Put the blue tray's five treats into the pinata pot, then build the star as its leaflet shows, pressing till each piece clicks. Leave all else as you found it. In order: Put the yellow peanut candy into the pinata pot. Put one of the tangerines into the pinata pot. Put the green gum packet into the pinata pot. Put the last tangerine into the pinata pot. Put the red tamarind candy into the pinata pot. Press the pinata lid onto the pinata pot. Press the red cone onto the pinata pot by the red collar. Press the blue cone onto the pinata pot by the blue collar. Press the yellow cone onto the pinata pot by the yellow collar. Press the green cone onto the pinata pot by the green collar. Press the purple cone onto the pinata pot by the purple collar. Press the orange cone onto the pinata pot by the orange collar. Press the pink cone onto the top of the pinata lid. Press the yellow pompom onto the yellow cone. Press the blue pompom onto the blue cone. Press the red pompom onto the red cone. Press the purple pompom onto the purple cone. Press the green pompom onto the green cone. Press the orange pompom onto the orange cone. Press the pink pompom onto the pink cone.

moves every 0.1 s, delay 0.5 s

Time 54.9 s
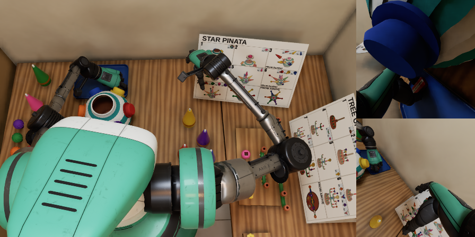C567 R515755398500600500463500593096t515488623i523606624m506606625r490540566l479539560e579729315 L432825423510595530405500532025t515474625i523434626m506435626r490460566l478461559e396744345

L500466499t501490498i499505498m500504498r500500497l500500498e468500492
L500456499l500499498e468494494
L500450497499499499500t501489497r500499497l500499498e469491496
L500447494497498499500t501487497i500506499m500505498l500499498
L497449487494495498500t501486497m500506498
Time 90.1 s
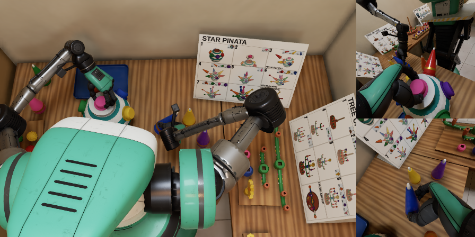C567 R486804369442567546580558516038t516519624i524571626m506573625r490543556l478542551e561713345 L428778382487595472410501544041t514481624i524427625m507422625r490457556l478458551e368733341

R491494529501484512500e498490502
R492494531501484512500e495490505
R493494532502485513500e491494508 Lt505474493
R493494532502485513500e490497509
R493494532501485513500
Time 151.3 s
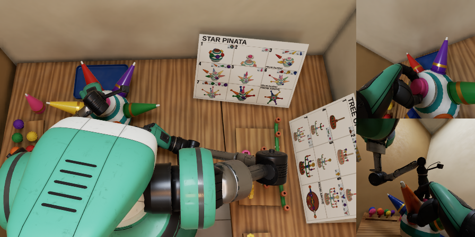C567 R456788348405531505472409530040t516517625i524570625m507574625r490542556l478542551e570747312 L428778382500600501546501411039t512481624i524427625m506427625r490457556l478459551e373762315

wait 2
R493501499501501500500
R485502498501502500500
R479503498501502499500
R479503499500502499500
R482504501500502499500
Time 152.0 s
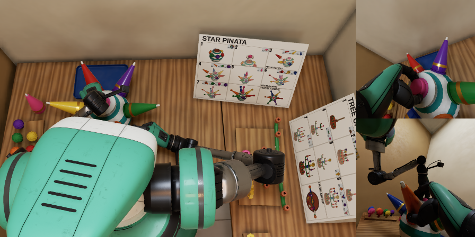C567 R456788349405531505472409530040t516517625i524570625m507574625r490542556l478542551e569748313 L428778382500600501546501411039t512481624i524427625m506427625r490457556l478459551e373762315

R487505504
R492504508
R495504509
R497503506
hold
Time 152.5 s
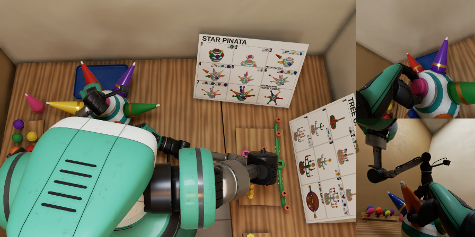C567 R448790348406532508472409530040t516517625i524570625m507574625r490542556l478542551e565752313 L428778382500600501546501411039t512481624i524427625m506427625r490457556l478459551e373762315

hold
hold
R499501503
R497502506
R496503508
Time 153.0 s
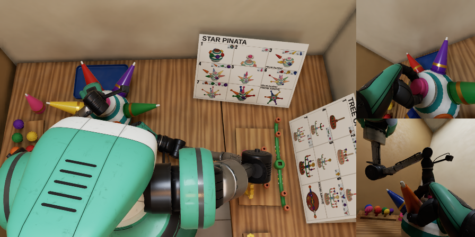C567 R444792351406532509472409530041t516517625i524571625m507574625r490542556l478542551e561755315 L428778382500600501546501411039t512481624i524427625m506427625r490457556l478459551e373762315

R496503507
R496503507
R496503508
R495504510
R494505511
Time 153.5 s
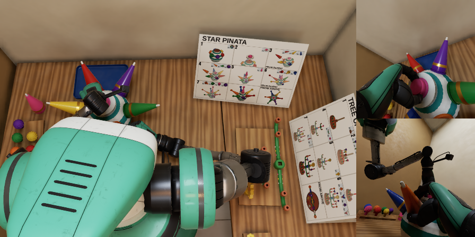C567 R443792352406532509472409530041t516517625i524571625m507574625r490542556l478542551e560755315 L428778382500600501546501411039t512481624i524427625m506427625r490457556l478459551e373762315

R494505510
L501505500499499499500t516474493m499515496
hold
hold
R497502504 L501502500t512480496i498513497m499511497
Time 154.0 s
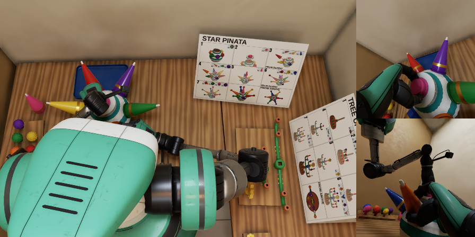C567 R443793354406532509472409530041t519516625i525570625m507574624r490542556l478542551e559756317 L428778382500600501547501412039t512480624i524426625m506426625r490457556l478459551e373762315

R500500500t498521496i498490498m499491498r500501500 L501500500t504493499i499505499m500504499
R500499499t500507499i499497499m500497499 L501500500t500501500i500499500m500499500
R500499498t501500500i500501500m501500500r500499500 Lt500501500
Rt501499500i500502500m500501500r500499500 Lt501501500i500498500m500498500
Rt501499500i500502500m500502500 L501499500500500500500t501501500i500498500m500497500
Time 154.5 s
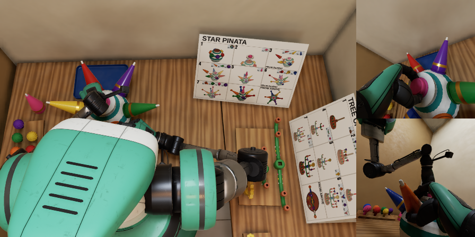C567 R442793354405532508472409529041t519516625i525570625m507574624r490542556l478542551e558756317 L428778382500600501546501411039t512480624i524426626m506425625r490457556l478459551e373762315

Rt501498500i500502500m500502500 L501497500500504500500t502506500i500494500m500494500r500501501l500501501
R502499499t500496500i500507500m500506500r500500501l500499501 L500493500500508500500t502505500i500496500r500501502l501502503
R512496499t498498500i499508500m499505501r500498503 L499490500500512500500t502503501i500498500m501499500r500502506l501502505
R523492499t497500500m499502501r500499506l500499504 L499488500500515500500r500501504l500500504
R535485501499502498500m499501501r500499504l501497504 L500485500500517500500t501499500i500501500r500501506l500500503
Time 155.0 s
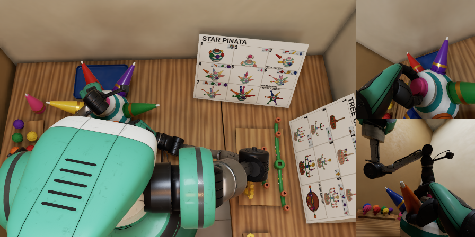C567 R443793354406532509472409530045t518514625i525572625m508575624r490542556l478542551e559756316 L428778382500600500547500412044t511482624i524423626m506423626r490457556l478459551e374762316

R540480506497503496500t498499500i499502500m500502500r500500503l501498505 L498485501500518499500t501500500i499500500m500499500r500501505
R533476516494506491500t499499500m500502500r500500502l501499504 L485488503500513497500i500499500m500499500r500501503l500500502
R520474526492509488500t499498500i500503500m500503500r500500502 L468493507501507495500t501502500m500498500r500500502
R511473530491510486500r500500502 L453497510501500493500l501500502e465483472
R510474531490510485500t499498500i500503500m500503500r500500502l500500501 L446501512501495492500t500502500i500498500m500498500l501500501e465481468
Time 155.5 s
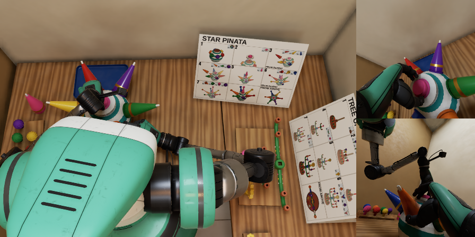C567 R449790353406533509471409530054t517511625i524581625m507581625r490540560l478541554e563753315 L428774382500600500530500405053t514487625i524419626m507419626r490459561l478460556e370760315

R511474531490511485500t500498500r500500502l500500501 L443502513501493491500t500502500
R512475531491511485500t500497500i500503500m500503500r500500502 L444502513501492491500t500502500i500497500m500498500l500500501
R514477529491510485500 L444502512501492492500t500502500
R517480528491510485500t500497500i500503500m500502500e502502491 L444502512502493492500t500502500i500498500m500498500
R522484527490511485500 L444505511502493492500t500502500
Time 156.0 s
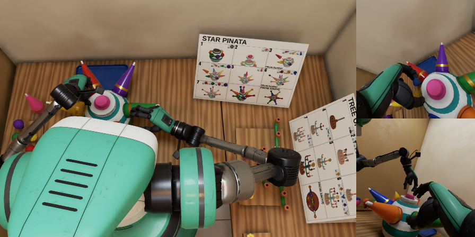C567 R462779364416551516460420545059t515510625i524584625m507584625r490540564l479539559e577738310 L415770385507600501516500401055t515488624i524419626m507418626r490460566l479461559e358754308

R526487528491512485500m500502500 L444509510502493492500t500502500i500499500
R529490526491512485500 L445515508502493492500m500499500
R532493525492511485500t500499500i500501500 L447521506503493493500
R535496523492511484500 L451527502503494493500
R539499521491511484500 L454532500504495494500
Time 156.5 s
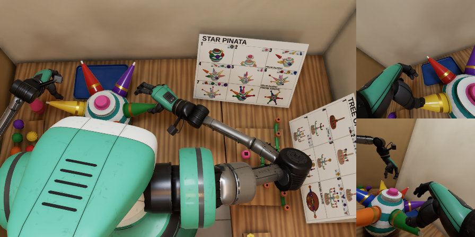C567 R470768379435574518451442565066t515506625i524588625m507587625r490540566l479539559e580733307 L387771392522597505528498404061t515491624i524415626m507415625r490460566l479461560e345745293

R543503519491511484500 L456535498504495494500
R546507518492511484500 L458535498504495495500
R549509517492511484500 L464531498504495496500
R550511516492511485500 L470526498503496497500
R545510514493509487500 L479519499502497497500
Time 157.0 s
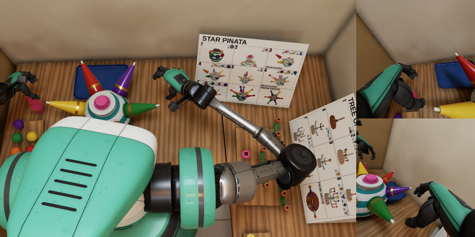C567 R486766391461591515453467582069t515505625i524589625m507589625r490540566l479539559e582729309 L361781395535593511538497408063t515492624i524414626m507414625r490460566l479461560e344744283

R537509512494508489500 L485512500502498498500
R527506509496506491500 L493506499
R518504506498504494500
R509502503499502496500
hold
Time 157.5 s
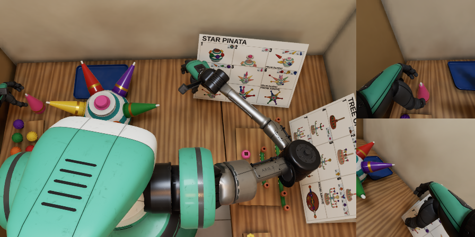C567 R511770399488599505465491593069t515505625i524589625m507589625r490540566l479539559e583724310 L342796395541589520545499411063t515492624i524414626m507414625r490460566l479461560e347749280

hold
hold
hold
hold
hold
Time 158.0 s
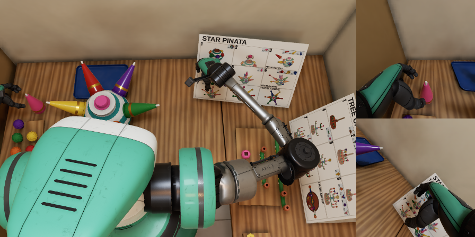C567 R522773403500600500471500596069t515505625i524589625m507589625r490540566l479539559e582724312 L340799395542588522546500411063t515492624i524414626m507414625r490460566l479461560e348750280

R500499499
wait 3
L503508501
L506517502
L509525503
L509527505500500501500
L510530504
L509528504t500497500i500502500m500503500
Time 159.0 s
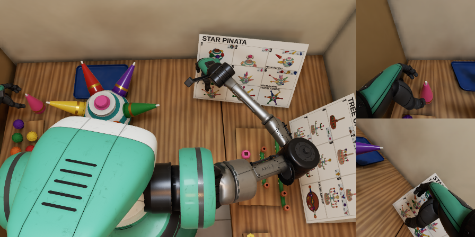C567 R522773402500600500471500596069t515505625i524589625m507589625r490540566l479539559e582724312 L340799395542588522546500411063t515492624i524414626m507414625r490460566l479461560e348750280

L507522503t500495500i500505500m500505500
L505514503m500505500
L502507501t500496500i500505500m500505500
Lt500496500i500505500m500505500
Lt500496500i500505500m500505500
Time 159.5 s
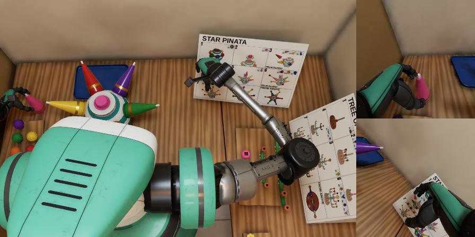C567 R522773403500600500471500596069t515505625i524589625m507589625r490540566l479539559e582724312 L344812397542588521545500411063t515492624i524415626m507414625r490460566l479461560e352754283

Lt500496500i500505500m500505500
Lt500496500i500505500m500505500
Lt500496500i500506500m500506500
Lt500501500i500506500m500500499
Lt500498499i500501499m500502499
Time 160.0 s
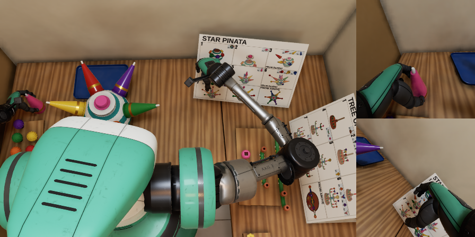C567 R522773403500600500471500596069t515505625i524589625m507589625r490540566l479539559e582724312 L346817398542588521546500411048t515486624i524422626m507422626r490460566l479461560e355757285

Lt501488498i499504499m499505498r500500498l500500499
Lt502477496i499508498m499510498r500500497l500500497
Lt502472494i498512497m499513496r500500497l501500497
Lt501474494i499513497m500513496r500500497
L500498500t501474494i499514497m500514496r500500497l501499498
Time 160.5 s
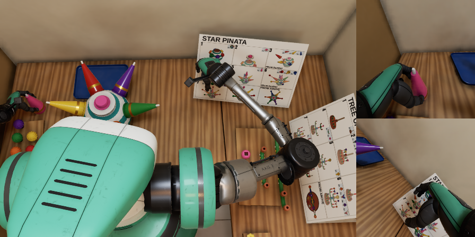C567 R522773403500600500471500596069t515505625i524589625m507589625r490540566l479539559e582724312 L346817398541588521546500411042t515485625i524429626m507426625r490460566l479461560e355757285

L502489500500501500500r500500497l501500498
L505476501500503500500t502474493i498513497r500500497l500500498
L513465501500507500500r500500497l500500498
L522461501499511499500
L530460502499515499500r500499498l500499498
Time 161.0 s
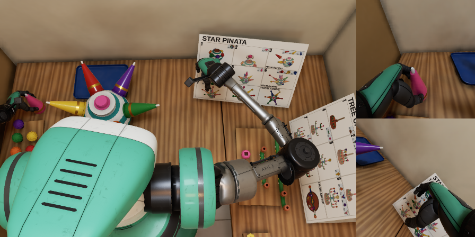C567 R522773402500600500471500596069t515505625i524589625m507589625r490540566l479539559e582724312 L346817398541588521546500411037t515481624i524429625m506428625r490460562l479460557e355757285

L534458503499518499500
L537458503499520499500
L538459502499520499500r499499499l500499499
L539460501499520499500
L540461500499519499500
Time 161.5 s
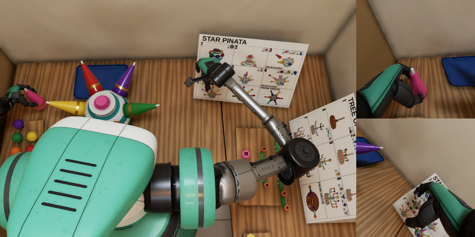C567 R522773402500600500471500596069t515505625i524589625m507589625r490540566l479539559e582724312 L352803398544589516536499407037t515481624i524430625m506428625r490460558l479460553e351753284

L541463499499519499500r500499499l500500499
L542465497500519499500
L543467495500520499500
L544469494500520499500
L546471492501519499500
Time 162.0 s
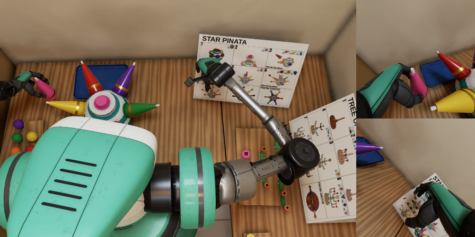C567 R522773403500600500471500596069t515505625i524589625m507589625r490540566l479539559e582724312 L371783398547588499503498400037t515481624i524430625m506428625r490458557l478458552e346747289

L547473491501519499500
L547473489501519499500
L546475490501519500500
L543482489501516500500
L537491490501514499500
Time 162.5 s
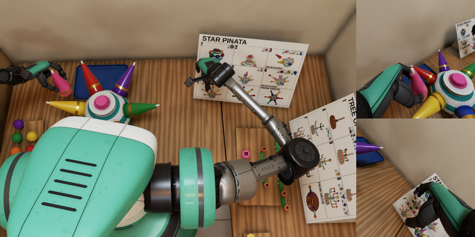C567 R522773403500600500471500596069t515505625i524589625m507589625r490540566l479539559e582724312 L393766395544588484469497405037t515481624i524430625m506428625r490458556l478458551e346745299

L526503491500509499500
L514511494
L505510497
hold
hold
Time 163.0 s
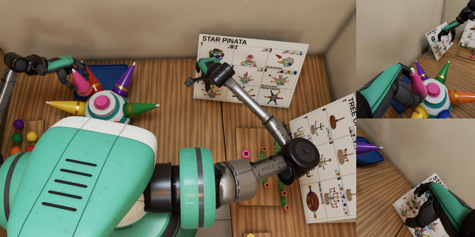C567 R522773403500600500471500596069t515505625i524589625m507589625r490540566l479539559e582724312 L415755389537589472442499419037t515481624i524430625m506428625r490458556l478458551e351745312

hold
hold
L505503496501500500500
L511506493
L515508490502500501500
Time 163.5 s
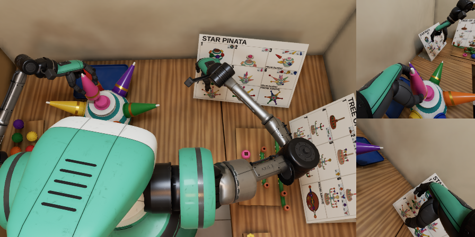C567 R522773403500600500471500596069t515505625i524589625m507589625r490540566l479539559e582724312 L421758387536588470437500422037t515481624i524430625m506428625r490458556l478458551e354748313

L515509491502500501500
L511511493
L506511496
L502511498
L501509500
L500506500
hold
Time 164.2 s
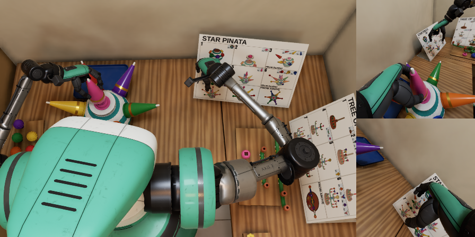C567 R522773402500600500471500596069t515505625i524589625m507589625r490540566l479539559e582724312 L426761384535589472437501422037t515481624i524430625m506428625r490458556l478458551e354749311

hold
Lt501473493m500514495r500499500
L500500500
L500503500
L500506500
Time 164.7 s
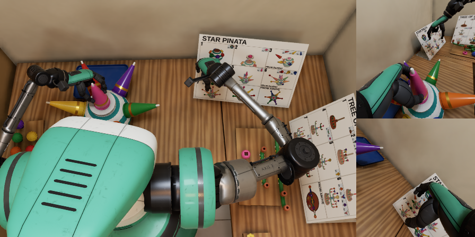C567 R522773403500600500471500596069t515505625i524589625m507589625r490540566l479539559e582724312 L428766383535589473437501422038t515482624i524430625m506428625r490458556l478458551e355751309

L500508500
L500508500
L500508500
L500511500
L500514500
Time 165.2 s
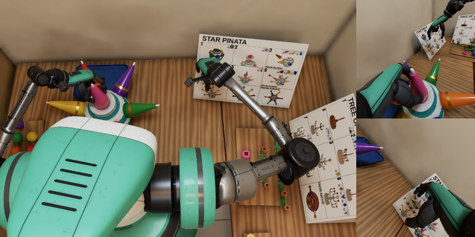C567 R522773403500600500471500596069t515505625i524589625m507589625r490540566l479539559e582724312 L427767383535589473437501422038t515482624i524430625m507428625r490457556l478458551e355751309

L500516500
L500515499
hold
hold
L500506499
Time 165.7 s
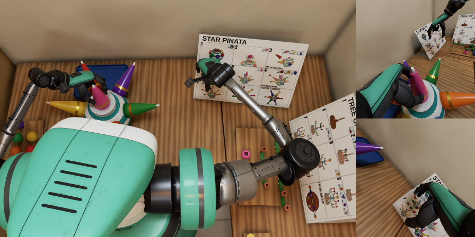C567 R522773402500600500471500596069t515505625i524589625m507589625r490540566l479539559e582724312 L428769383536589473437502422038t516482624i524430625m507428625r490457556l478458551e355752308

L500498499
L500498499t501473493m499513496
L500498499
hold
hold
L500499500
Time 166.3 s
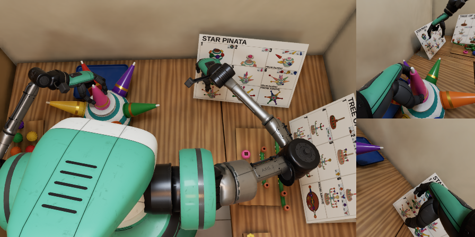C567 R522773402500600500471500596069t515505625i524589625m507589625r490540566l479539559e582724312 L427769383536589473437501422038t516482624i524430625m507428625r490457556l478458551e355752308

R500497500e500497499 L500500500e501498499
R500492500e500492499 Le501494497
R500486500e500487499 Le502490495
R500484499e499484499 Le502487494
R500483499e499482498 Le503485494
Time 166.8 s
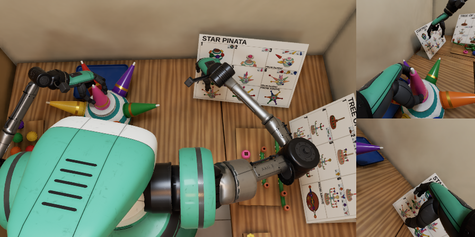C567 R522773403500600500471500596069t515505625i524589625m507589625r490540566l479539559e582724312 L428769383535589473437501422038t515482624i524430625m507428625r490457556l478458551e355751308

R500483499e499481499 Le503484494
R500484500e499483499 Lt503473494e503486495
R500487500e500486499 L500499500e502489496
R500492500e500491499 Le501493497
hold
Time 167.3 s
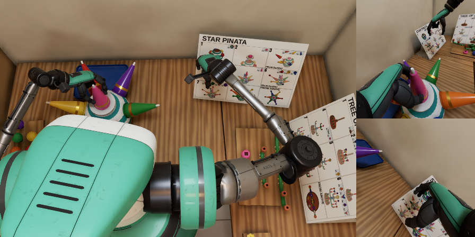C567 R522767403500600500471500596069t515505625i524589625m507589625r490540566l479539559e582719312 L428769383536589473437501422038t515482624i524430625m507428625r490457556l478458551e355748307

hold
hold
hold
hold
R489500497499500502500t500499500i500501500m500501500 Lt503479496i499510498m499511497
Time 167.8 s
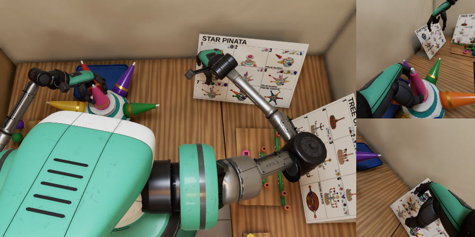C567 R522760403500600500471500596069t515505625i524589625m507589625r490540566l479539559e582711312 L428769383536589473437501422038t515482624i524430625m507428625r490457556l478458551e357742305

R476501495499499504500 Lt501493499i500503499m500504499
R463502493498499506500 Lt500501500i500499500m500499500
R455502491497499508500t500499500i500501500m500501500 Lt500501500i500499500
R448503490497499510500 Lt500501500i500498500m500498500
R445503489496498511500t500499500 L499498500t500502500i500498500m500498500
R444503489496498511500 L496489502t500504500i500493500m500495500r500501501l500501501
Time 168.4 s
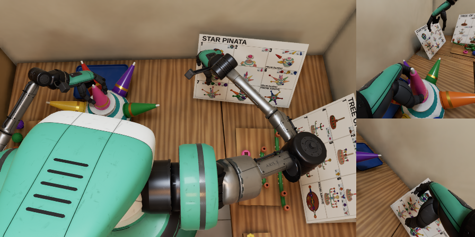C567 R521761402499600500471500596070t515505625i524589625m507589625r490540566l479539559e581712312 L428769383535589473437501422038t515482624i524430626m506428625r490457556l478458551e357742305

R445503490496499512500t500499500i500501500m500501500 L491479506t500502500r500500503
R444504490496499513500 L484469509501499501500t500500499r500501504l501502505
R445504490495498514500 L477468510501497503500t500499500i499499500r500503505l501501504
R444504489495498514500 L470483505500492507500t500499500r500502506
R445504489495498515500 L465504499500488511500l500500502
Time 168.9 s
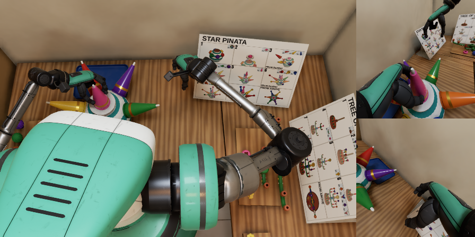C567 R497762398485599495469500595072t515503625i524591625m507590625r490540566l479539559e575720319 L427768383535589473437501422044t515485625i524427626m506425625r490457556l478458551e357741305

R445504489495498516500 L462516495501486514500t500499500r500499503
R447504489495498516500 L462518495501486515500r500500502l500500502
R453504490495498515500e473520501 L463518496501485515500
R461504492496499513500 L463518496501485514500l500500502
R472503495497499510500 L463517496501485514500
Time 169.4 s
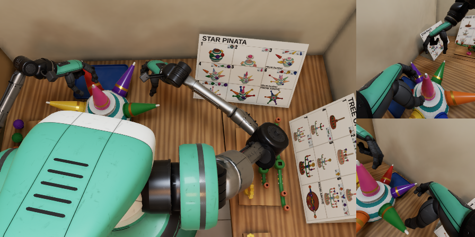C567 R469764392464592486466501594074t515503625i524591626m507591625r490540566l479539559e563731326 L418757387533591475441499419050t515486624i524421626m507421625r490460562l478460555e353736307

R481502496498499506500 L463518496500486514500
R490500498499500503500 L463518496500486515500l501500501
L463518496501486515500i500499500
L464519494501485515500
L465520492501485515500
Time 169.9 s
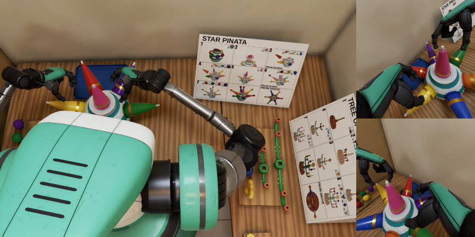C567 R443765387442578476463500593074t515503625i524591626m507591625r490540566l479539559e550741328 L398766385515597483466489407049t515486624i523421626m506421625r490460566l478460558e344729296

L467523489501485515500
L469525485501486514500
L471529480502486514500
L472531476502485515500
L474532473502485515500
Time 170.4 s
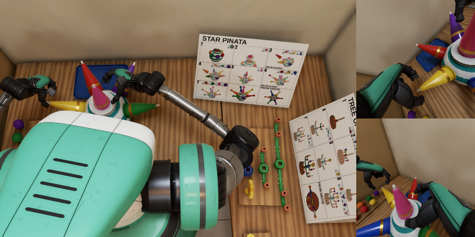C567 R437765386438574475462500593074t515503625i524591626m507591625r490540566l479539559e547743328 L379775383494599485494485401050t515486624i523421626m506421625r490460566l479460559e340724290

L475532472502486514500
L479529474501488512500
L482524478501489511500
L487518484501492508500
L492512490500495506500
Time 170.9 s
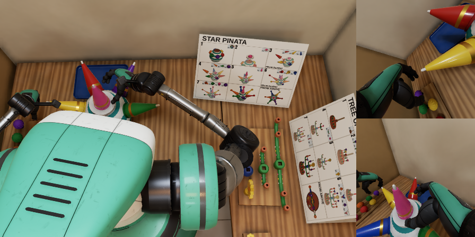C567 R437765386438574475462500593074t515503625i524591626m507591625r490540566l479539559e547743328 L362789375474595484523490403050t515485624i523420626m506421625r490460566l479460560e340724285

L496506495
L499502498500499501500
hold
hold
hold
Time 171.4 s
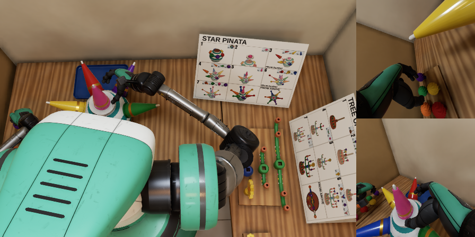C567 R437765386438574475462500593074t515503625i524591626m507591625r490540566l479539559e547743328 L351802363460590480543499410050t515485624i523420626m506421625r490460566l479460560e342728279

R494505498 L501508500
R487512495 L502518499
R480518492 L502525498
R478519492i500498500m500497500 L501526499500500500500t500497500i500503500m500503500
R481517493t500502500i500496500m500495500 L500522500t500495500i500505500m500505500
R488513495i500495500 L500516500i500505500m500505500
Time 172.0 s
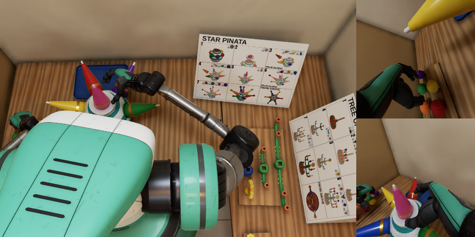C567 R437765386438574475462500593074t515503625i524591626m507591625r490540566l479539559e547743328 L350803362458588479545500411050t515485624i523420626m506421625r490460566l479460560e343730279

R494507497i500495500m500495500 Lt500496500i500505500m500505500
Rt500502500i500495500m500495500 L501502500t500496500i500506500m500505500
Rt500502500i500495500m500495500 L501500500500500500500t500496500i500506500m500505500
R501500500t500502500i500495500m500495500 Lt500496500i500506500m500505500
Rt500502500i500495500m500495500 Lt500501500i500501500m500505500
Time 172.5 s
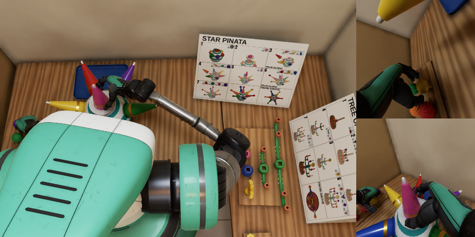C567 R428773383438574474462500593071t515503625i524589625m507589625r490540566l479539559e540747327 L351814361458588479546500411045t515483624i523423626m506424625r490460566l479460560e348736279

Rt500503500i500495500m500495500 Lt500491498i500505498m500504498r500500499l500500499
Ri500495500m499500500 Lt501481495i499509497m500507496r500500497l500500497
Rt500503500i500495500 Lt502477494i499510497m499509496
Rt500503500i500500499m500501500 Li499510498r500500497l501500497
Rt500503500i500501500 Lt502478494i499511497m499510497r500500497
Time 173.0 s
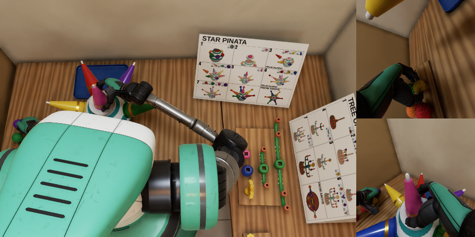C567 R427775382438574475462500593060t515506625i524581625m507581625r490540566l479539559e539747327 L351816361458588479546500411033t515478625i524431626m506431626r490460566l479460560e349737279

R500503499t500504500 Li498512497m500510497r500500497l500499498
R500505499t500504499 Lt502478494i498514497m500510497r500500497l500500498
Rt500504500 Lm500510497r500500497l500500498
R500502500t500507499i499494499m500494499r500500499l500500499 Lt502477493i498514496l500499498
Rt500517497i499489498m499489497r500500497l501500498 Lt502476493r500499498l500499498
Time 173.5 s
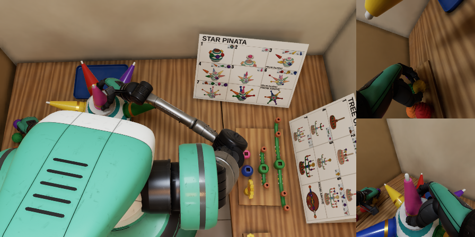C567 R427775382438574475463500593054t515510625i524577626m506580626r490540566l479539559e539747327 L351816361458588479546500411029t515476624i524432625m506432625r490460563l479460556e348737279

Rt501525495i498485497m499486496l501500497 Lm500511496
Rr500500497
R501499500t501526495i499485498m500486497r500500497l501500497 Lt503475492r499499499l500499499
Rr500500497
R501499501500498500500r500500497l500500498
